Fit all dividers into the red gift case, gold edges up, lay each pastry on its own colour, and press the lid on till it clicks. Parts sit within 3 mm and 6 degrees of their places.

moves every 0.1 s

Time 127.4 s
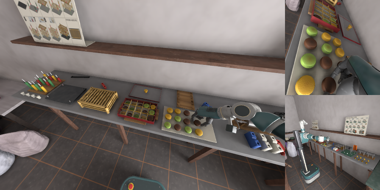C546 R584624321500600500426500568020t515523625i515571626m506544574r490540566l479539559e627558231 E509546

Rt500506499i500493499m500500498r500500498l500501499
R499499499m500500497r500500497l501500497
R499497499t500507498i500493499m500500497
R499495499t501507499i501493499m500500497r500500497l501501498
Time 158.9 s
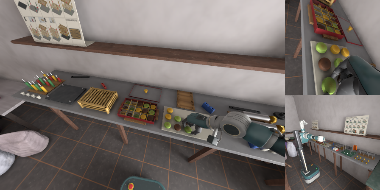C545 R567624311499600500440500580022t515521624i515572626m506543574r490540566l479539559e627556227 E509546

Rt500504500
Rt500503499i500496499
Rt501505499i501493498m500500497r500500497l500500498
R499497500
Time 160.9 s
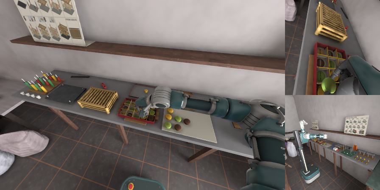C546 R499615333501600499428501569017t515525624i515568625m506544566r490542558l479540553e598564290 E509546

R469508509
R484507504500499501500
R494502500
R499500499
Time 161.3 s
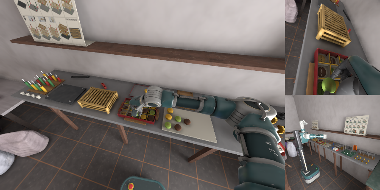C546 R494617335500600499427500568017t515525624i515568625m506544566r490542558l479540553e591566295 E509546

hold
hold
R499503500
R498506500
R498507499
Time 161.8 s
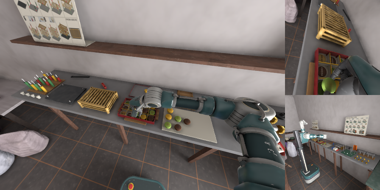C546 R493619335500600499427500568017t515525624i515568625m506544566r490542558l479540553e591567295 E509546

R498506499
hold
R499501499
hold
hold
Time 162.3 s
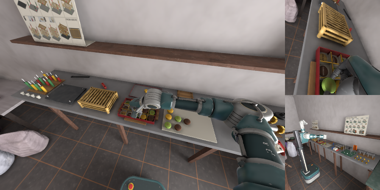C546 R493621335500600500427500568017t515525624i515568625m506544566r490542558l479540553e590568295 E509546

Rt500504499i500495499
Rt500501500i500498500
Rt500499500i500501500
Rt500499500i500502500
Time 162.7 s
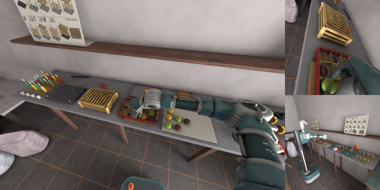C546 R493621335500600500427500568018t515524624i515569625m506544566r490542558l479540553e590568295 E509546

Rt500498500i500502500
Rt500498500i500502500
Rt500495500i500505500m500500501r500500501l500500501
Rt500495500i500505500m500499505r500500502l500499503
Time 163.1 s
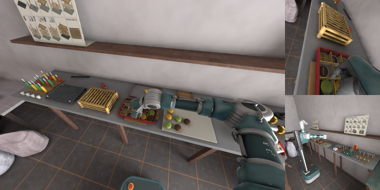C546 R493621335500600500427500568024t515520624i515573625m506544566r490541559l479540554e590568295 E509546

Ri500504500m500500506l500499504
Ri500502500m500500506r500500502l500499504
R500498500m500500504r500500502l500500503
R505491501
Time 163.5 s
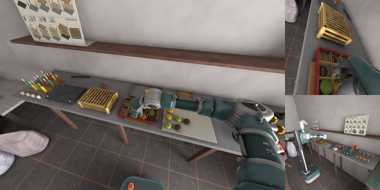C546 R494620335500600499427500568027t515518624i515576625m506544573r490541562l478539558e591568295 E509546

R513484502r500500502
R530487504m500500501l501500501
R545495506500500499500r500500502
R552499508r499500502e535491470
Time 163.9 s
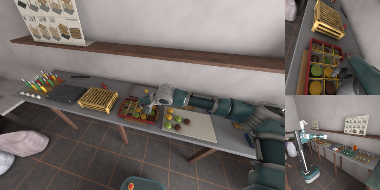C546 R509616338500600500427500568028t515518624i515576625m506544574r490541564l479539559e600565289 E509546

R553498508e533491468
R552498508r500499501e529493468
R552498508r500499501e525494469
R552499508e521494471
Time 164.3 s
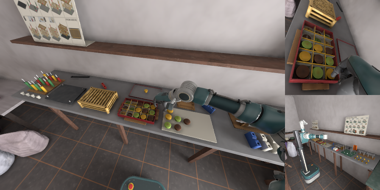C546 R532615341500600500427500568028t515518624i515576625m506544574r490540565l479539559e612561275 E509546

R550500508
R541505506500499499500r500500501
R529509504
R514506502
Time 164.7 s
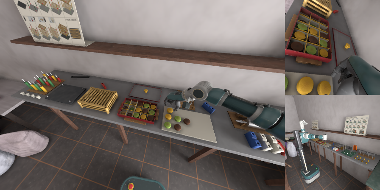C546 R548617344501600500426500568028t515517624i515576625m506544574r490540566l479539559e617561266 E509546

R504502500
R499500499
hold
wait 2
R498506499
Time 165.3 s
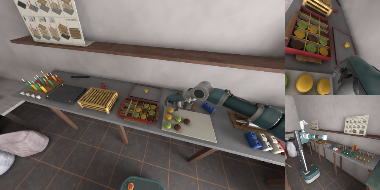C546 R549617344501600500426501568028t515518624i515576625m506544574r490540566l479539559e618561265 E509546

R498512499500500501500
R498515499
R498513499
R498508499
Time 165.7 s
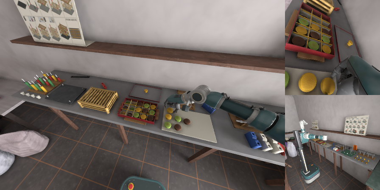C546 R548623344500600500426500568028t515518624i515576625m506544574r490540566l479539559e617564266 E509546

hold
hold
Rt500503500i500497500
Rt500505500i500495500
Ri500495500
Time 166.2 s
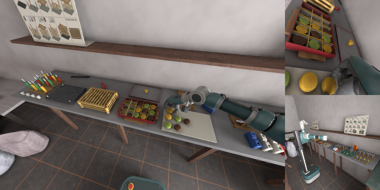C546 R548624344500600500426500568023t515521624i515573625m507544574r490540566l479539559e617564266 E509546

Rt500504500i500495500
Rt500504500i500496500
Rt500502499r500500499
Rt501505499i501494499m500500497r500500497l500500498
hold
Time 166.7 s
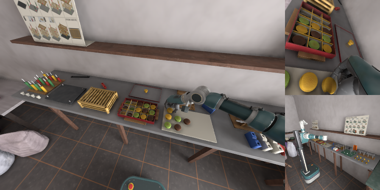C546 R548624344500600500426500568020t515522624i515570626m507544574r490540565l479539559e617564266 E509546

Rt501507499i501492498m500500497r500500497l501500497
R499497499t500507499m500500497r500500497
R499494499i500494499m500500497l501500498
R498489500m500500497r500500497l500500498
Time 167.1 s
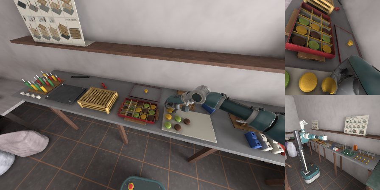C546 R548623344500600500426500568018t515523624i515569625m507544569r490540562l479539556e617563265 E509546

R496485500500501500500m500500497l500500498
R483483503
R468484507m500500498r500501498l500501498e488494522
R455489512e481497531
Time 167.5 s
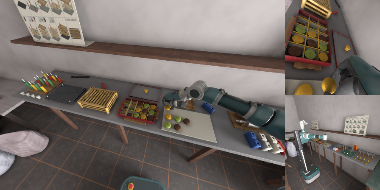C546 R541616346500600500427500568018t515524624i515569625m507544567r490540559l479540554e615562271 E509546

R448495513e475499536
R446498513t500506499i501494499r500502499
R446498513501500500500
R446498513
